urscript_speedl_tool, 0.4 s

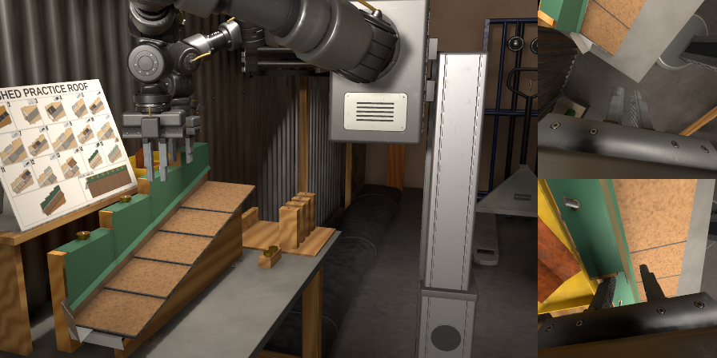R -252 313 1548, 0 100 1, 94 0 -34, 40. L -214 238 1023, 0 100 0, 100 0 1, 14. Base. Camera 652, 0 24 97, 100 1 0

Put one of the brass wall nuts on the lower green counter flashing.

speedl(in_tool([-0.014, 0.017, -0.091, 0.00, 0.00, 0.00]), a=5) # right
rq_move(162) # right
speedl(in_tool([0.000, 0.000, 0.000, 0.00, 0.00, 0.00]), a=5) # left
rq_move(223) # left
set_base([0.000, 0.000, 0.000])
